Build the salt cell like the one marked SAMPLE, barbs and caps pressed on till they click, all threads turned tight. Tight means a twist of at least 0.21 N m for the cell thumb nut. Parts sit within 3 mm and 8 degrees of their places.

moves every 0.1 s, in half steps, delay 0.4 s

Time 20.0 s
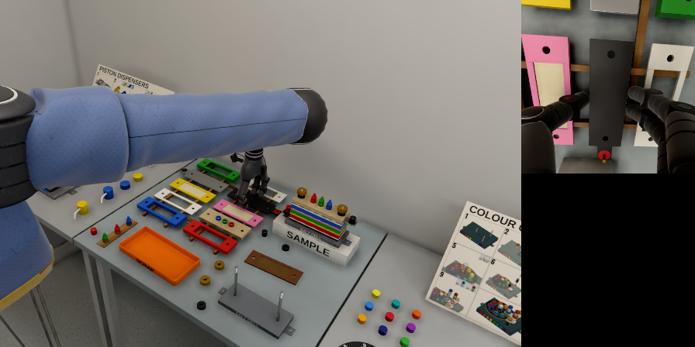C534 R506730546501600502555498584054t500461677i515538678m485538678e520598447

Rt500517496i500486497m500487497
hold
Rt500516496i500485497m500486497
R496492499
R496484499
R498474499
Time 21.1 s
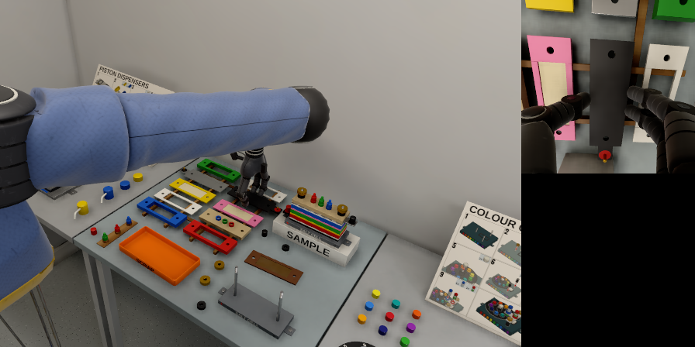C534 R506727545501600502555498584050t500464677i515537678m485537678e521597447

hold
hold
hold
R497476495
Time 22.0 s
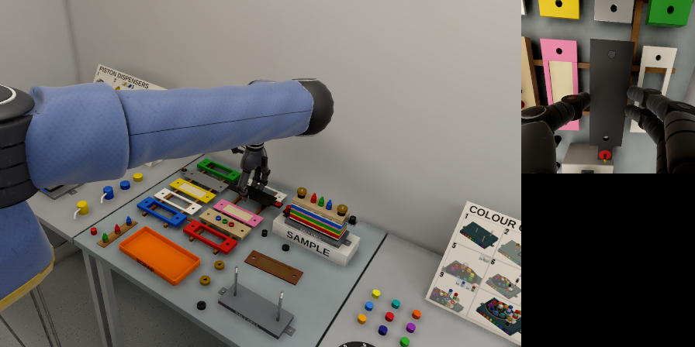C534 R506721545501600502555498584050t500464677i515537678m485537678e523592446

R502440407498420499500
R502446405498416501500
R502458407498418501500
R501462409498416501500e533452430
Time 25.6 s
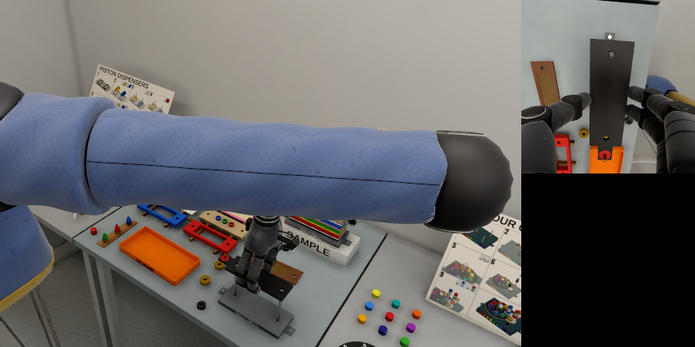C534 R510702432499600498444498417050t500464677i515537678m485537678e553567349

Re500510494
hold
hold
hold
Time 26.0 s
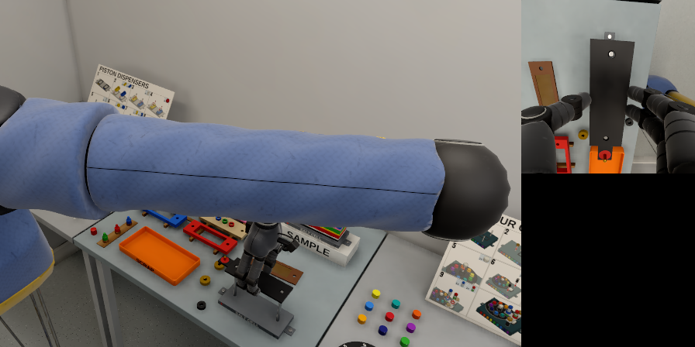C534 R510704432499600498444497417050t500464677i515537678m485537678e553570348

R498500499502500499500
R498506499
R496508499
R496510499
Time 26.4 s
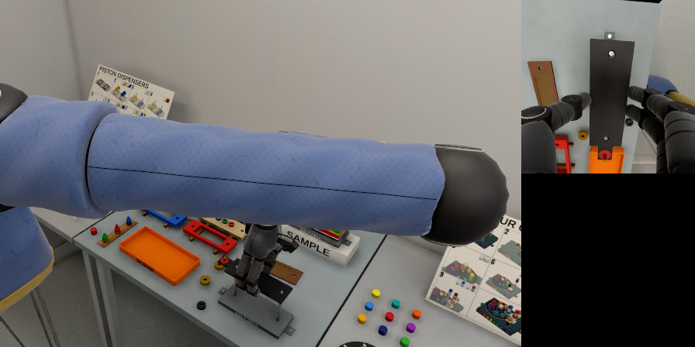C534 R510704432499600498444498417050t500464677i515537678m485537678e553571348

R498508499
R498508499
R498506499
R496504499
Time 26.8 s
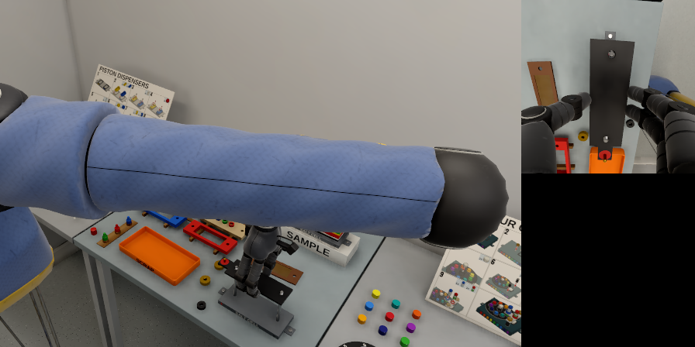C534 R510706432499600499444499417050t500464677i515537678m485537678e553572348

hold
R496498499
hold
hold
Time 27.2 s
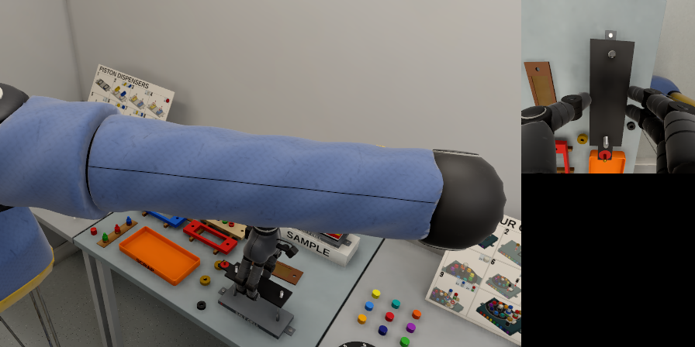C534 R510708432500600499444499417050t500464677i515537678m485537678e553573348

R498508499
R496522499
R496534501
R498540501e502516507
R498546499e501516511
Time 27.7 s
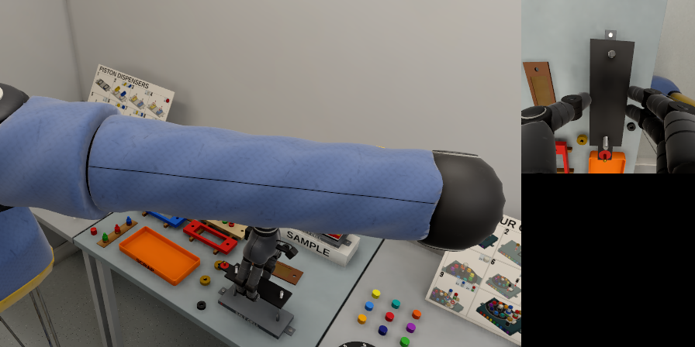C534 R510709432500600499444499417050t500464677i515537678m485537678e553573348

R496548499
R496542499
R496534499
R498522499
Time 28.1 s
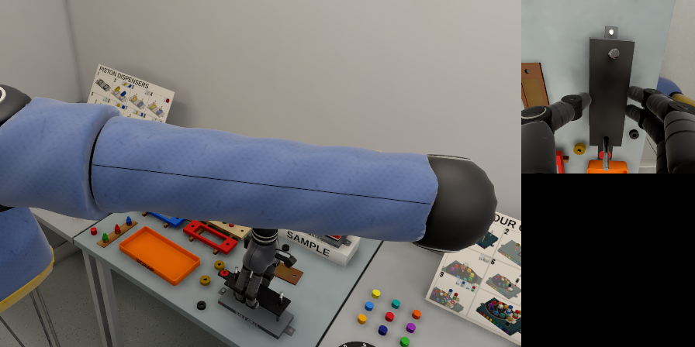C534 R510717432499600499444499417050t500464677i515537678m485537678e553576351

R498514499
R498506499
R496500499t500512497i500489498m500490498
Rt500504499i500496499m500497499
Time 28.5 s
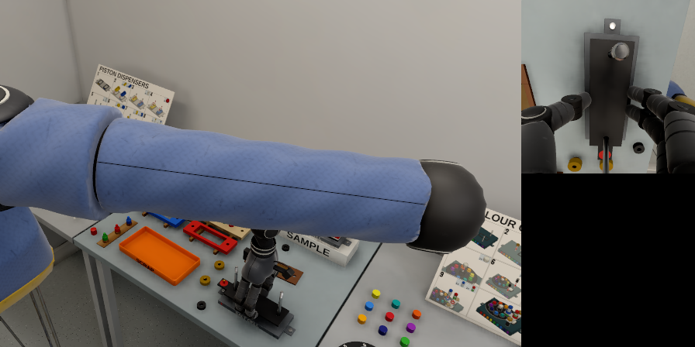C534 R510726432500600498444498417050t500464677i515537678m485537678e553580354

Rt500499500i500501500m500501500
Rt500498500i500503500m500502500
Rt500497500i500504500m500504500
hold
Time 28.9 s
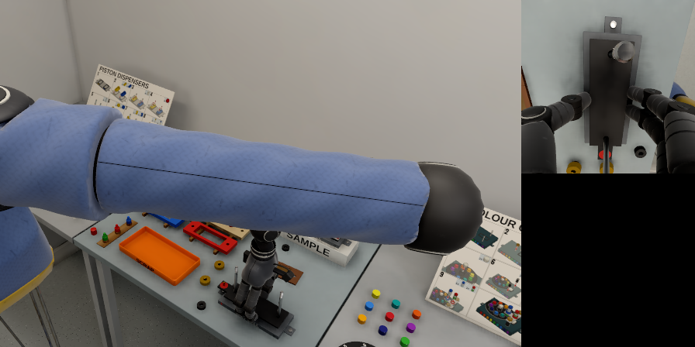C534 R510728432500600499444499417051t500463677i515536678m485537678e553582355

Ri500503500m500503500
Ri500503501m500503500
hold
Ri500503501m500501500
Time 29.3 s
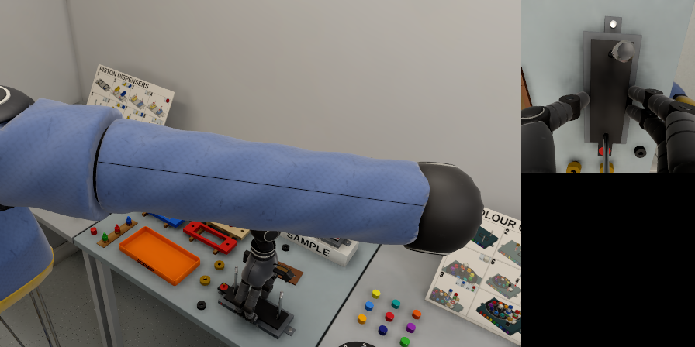C534 R510728432499600499444499417056t500460677i515539678m485539678e553582355

Rm500499500
hold
Rt500499500i500501500
R496494499i500499499m500499500
R494476500
R488458507t500504500i500495500m500496500
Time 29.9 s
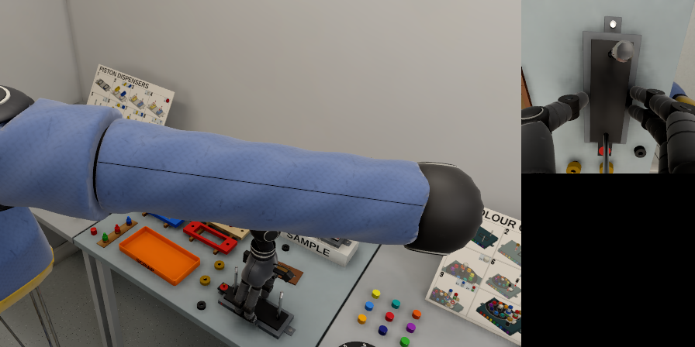C534 R510728432499600499444499417060t500459677i515542679m485542678e553582355

R461450521t500512500i500488500m500488500e503480519
R431450535t500512500i500488500m500488500e502484554
R411458545498498499500t500510500i500488500m500488500e501490583
R403468553i500495500m500495500e498494599
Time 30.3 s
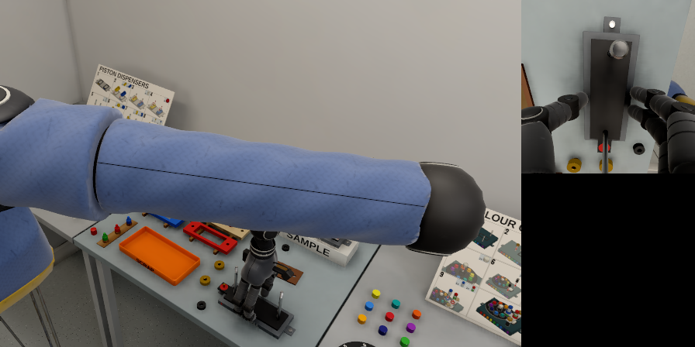C534 R509725432500600499444499417060t500459677i515541678m485541678e553581354

R399476552498496501500t500501500i500499500m500500501
R397480551t500505499i500497499m500497499
R398482549499496502500t500501500i500498500m500498500e479506610
R397484553499496502500t500505499i500496499m500496499e470504620
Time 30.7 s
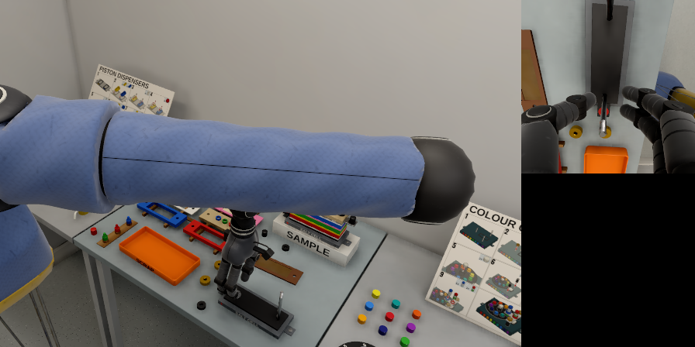C534 R495716440500600499444499417034t500472677i515528678m485528678e553578365

R397488553t500499500i500499500m500499500
R397490553498496501500
R395490553e455512614
R395494551498496501500e449510613
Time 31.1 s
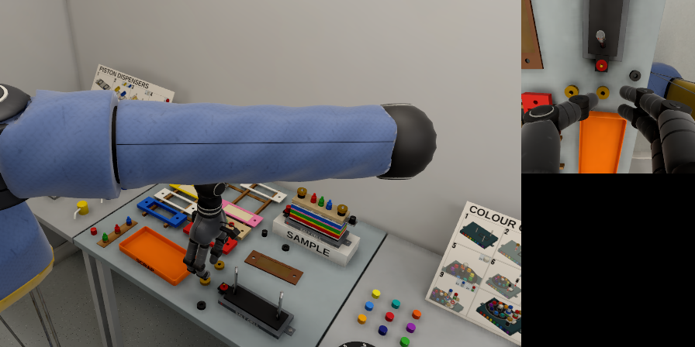C534 R474712451499600498447498416028t500475676i515526678m485526678e550578390

R397496551e442512609
R395496553499496502500e437516603
R397498553499496502500e435516596
R399500552499496502500
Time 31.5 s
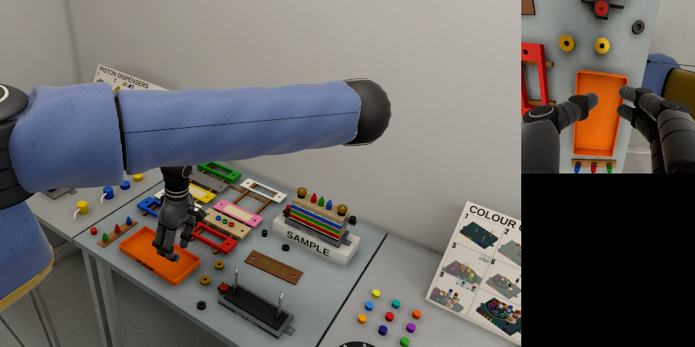C534 R452711463498600497448497414028t500474676i515525678m485525678e541580418

R397502553500496500500
R397504551500496500500
R397506551e419518580
R399508552499498502500e418514573
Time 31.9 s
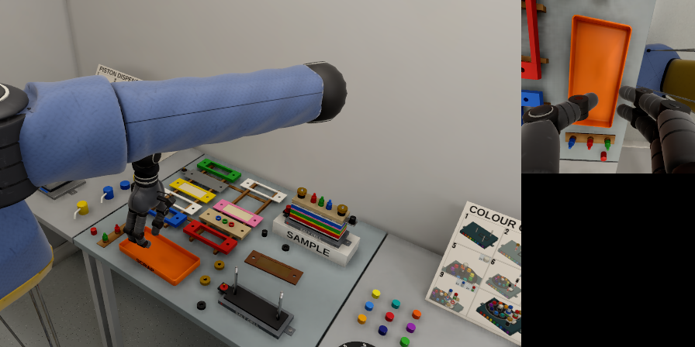C534 R431711475498600496451495413028t500474676i515525678m485525678e527583442

R399512552
R399516552
R405524547
R416530542
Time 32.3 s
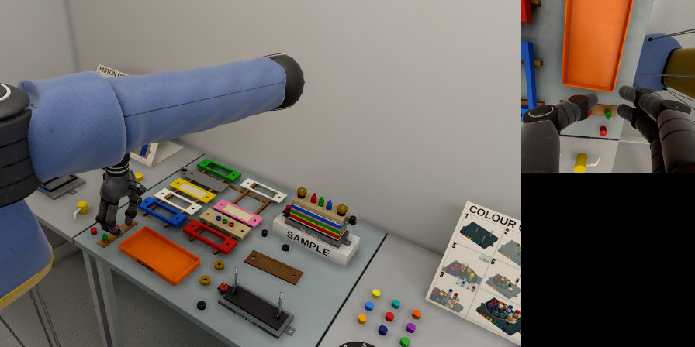C534 R409712486498600495453494412028t500474676i515525678m485525678e509587462

R441532528
R465530515502498501500
R486518507
R496506501
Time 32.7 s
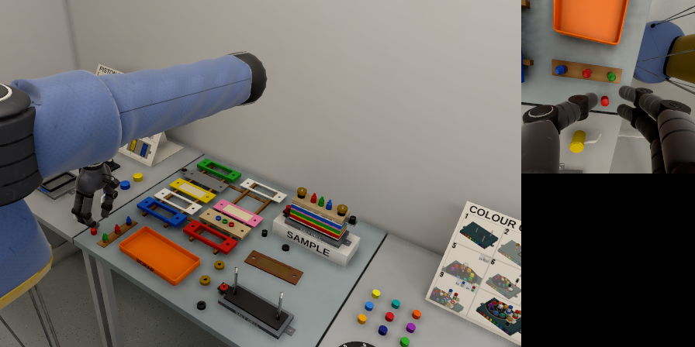C534 R389717497497600494453493412028t500474676i515525678m485525678e490592476

hold
hold
hold
hold
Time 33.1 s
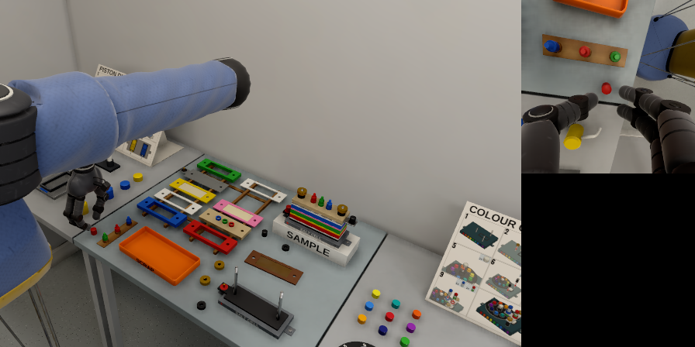C534 R383722500497600494454494411028t500474676i515525678m485525678e481598480

R502508501
R508520500
R508530500
R504532501
R500528500e496514499
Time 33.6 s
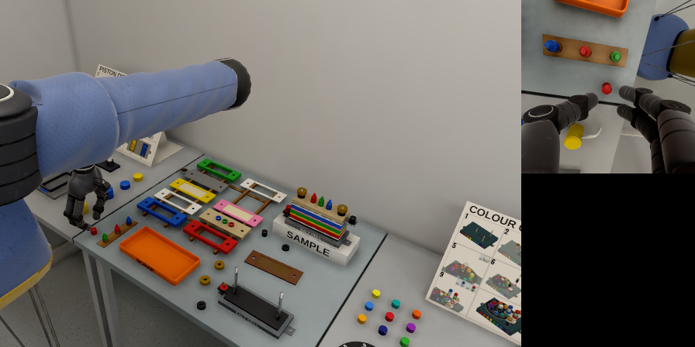C534 R383722500497600495454494411028t500474676i515525678m485525678e481598480

R498520499
R496510499
hold
hold
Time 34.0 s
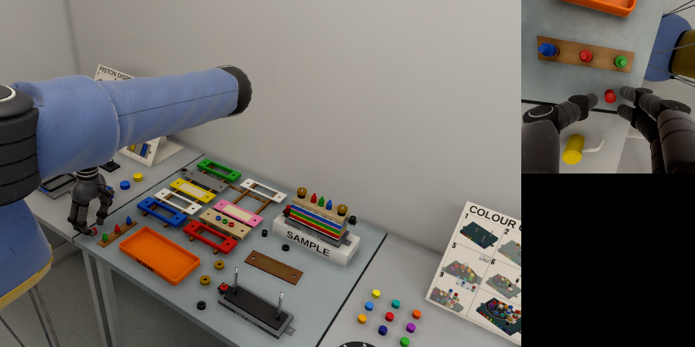C534 R385729501497600495454494411028t500474676i515525678m485525678e482602479

Rt500503501i500497501m500497501
Ri500496500m500496500
Rt500504500i500495500m500495500
Rt500501500i500499500m500499500
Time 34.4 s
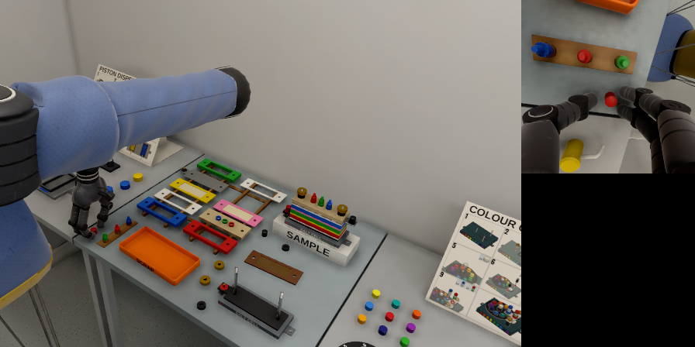C534 R385731501497600495454494411028t500474676i515525678m485525678e481603479

Rt500504498i500497499m500497499
Rt500505498i500497499m500497499
hold
hold
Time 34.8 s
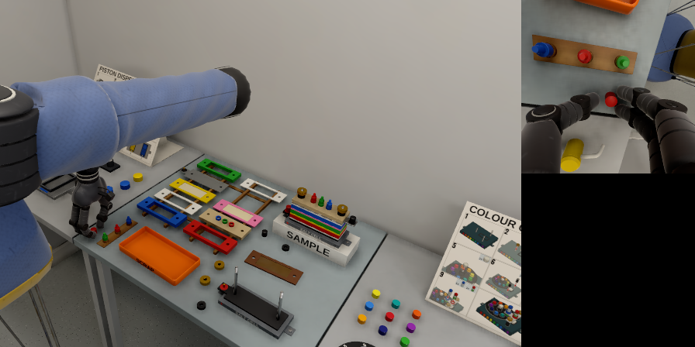C534 R385731501497600495454494411021t500477677i515521678m485521678e481602479

Ri500499500m500499500
Rt500497502i500501501m500501501
Rt500500501i500499500m500499500
R498498499t500502500i500498500m500498500
Rt500499500i500499500m500499500
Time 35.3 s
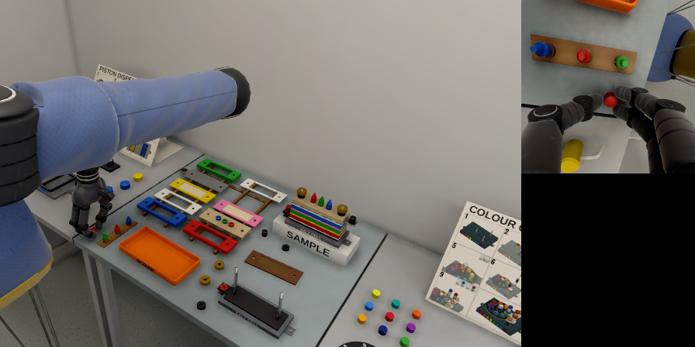C534 R384731501497600495454494411016t500480676i515518678m485518678e481603479

Rt500502500i500498500m500498500
Rt500503499i500498499m500498499
Rt500503501i500496501m500496501
Rt500502501i500497501m500497501
Rt500502501i500497501m500497501
Rt500499501i500499500m500499500
Rt500502499i500498499m500498499
R498498499t500504498i500496498m500496498
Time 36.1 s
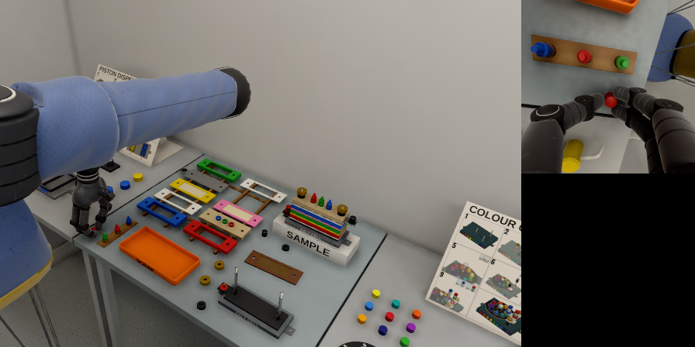C534 R385731501497600495454494411009t500483675i515515677m485515677e481603479

R498492499
R498482499t500505499i500496499
R496470499
R496464499
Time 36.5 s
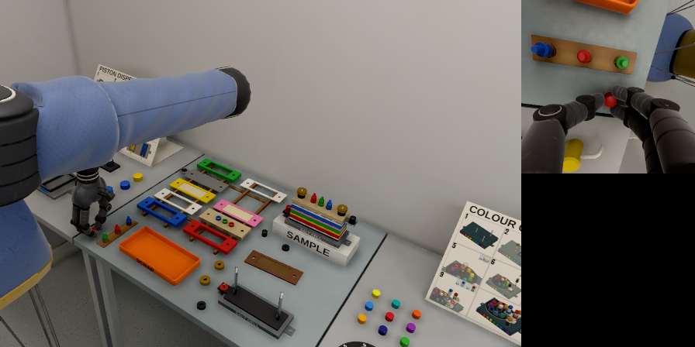C534 R385731501497600495454494411007t500484676i515514678m485514678e481603479

R498466499t500504498
R498474499
R498484499
hold
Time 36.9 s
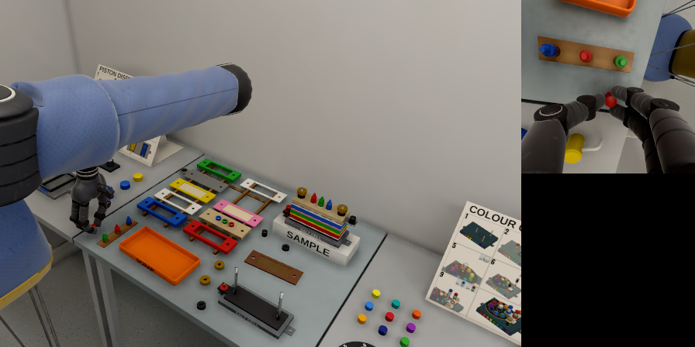C534 R384727501497600495454494411006t500485677i515513678m485513678e482601479

hold
hold
hold
hold
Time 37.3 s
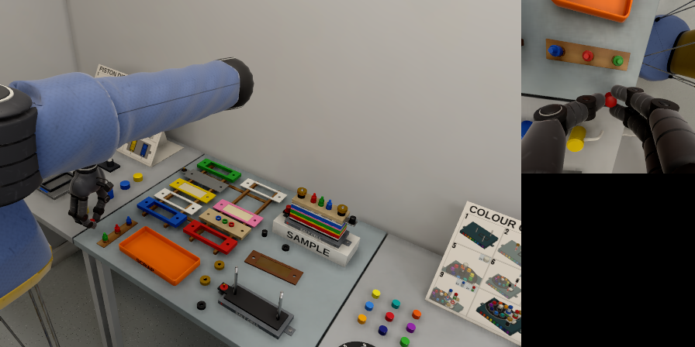C534 R385722501497600495454494411006t500485676i515513678m485513678e483597480

R498500499
hold
R498500499
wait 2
R506482493
R520464487
R544456475
R568458464
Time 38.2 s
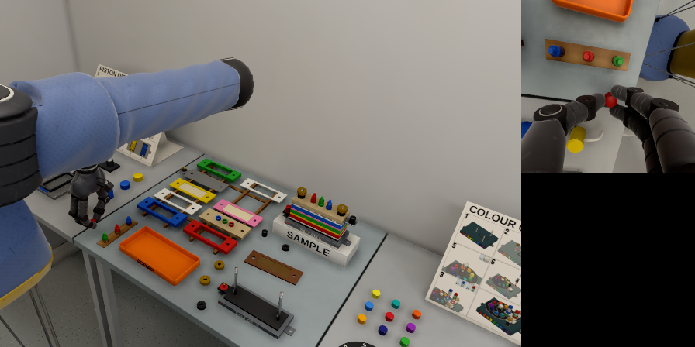C534 R385723501497600495454494411006t500485676i515513678m485513678e483597480

R584464456e580462449
R591470452498498499500
R594476451
R592482450498498499500
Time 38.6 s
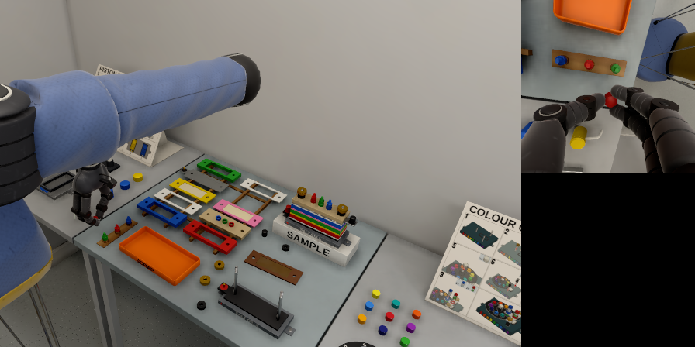C534 R390717498497600495454494411006t500485676i515513678m485513678e489593477

R596484449498498499500
R594488451498498499500e581478414
R594490451498498499500e578478409
R596492449498498499500e576480402
